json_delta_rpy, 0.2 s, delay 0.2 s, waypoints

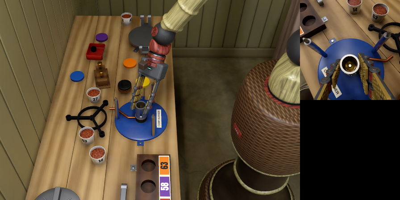R 555 -122 77, 40 37 -84, 67 -74 -1, 39. Camera 749 710 1030, -18 -66 -73, -97 26 0

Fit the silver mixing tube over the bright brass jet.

{"arm": {"position": {"x": 0.1, "y": 0.3, "z": -6.1}, "rotation": {"roll": 0.0, "pitch": 0.0, "yaw": -0.1}, "grip": 0.23}}
